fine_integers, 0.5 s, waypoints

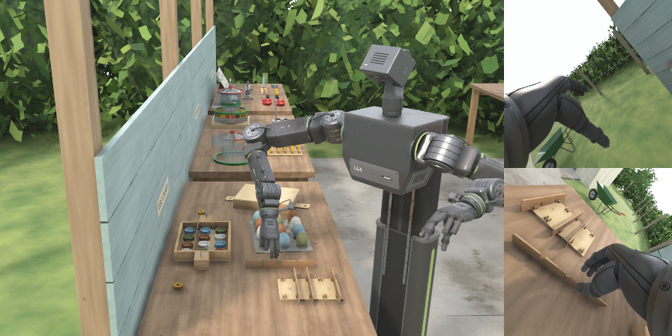R 402 -171 57, 0 0 -100, 63 78 0, 19, tips 12 23 105, 20 56 105, 5 55 106, -8 34 56, -18 33 50. L 420 400 321, 57 -5 -82, -81 7 -57, 81, tips 13 11 103, 20 -89 104, 5 -90 105, -8 -34 56, -18 -32 50. Base. Camera 1494 976 882, -62 -72 -32, -76 65 0
40182,-17094,5748,-10441,-29626,58,1932,1245,2342,10462,2011,5551,10550,485,5516,10582,-800,3415,5564,-1768,3266,4986,41990,39994,32136,-17935,19660,-6219,8060,1271,1061,10322,1968,-8902,10426,547,-8953,10524,-827,-3376,5562,-1776,-3232,5048,0,0,0

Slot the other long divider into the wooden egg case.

39919,-17104,2597,-10546,-29621,-71,460,1252,3079,10467,2018,4698,10562,484,4607,10494,-805,3416,5513,-1747,3265,4971,42007,39980,32134,-17934,19659,-6217,8060,1265,1035,10330,1974,-8905,10425,552,-8955,10524,-831,-3382,5559,-1710,-3229,5079,-1,1,1
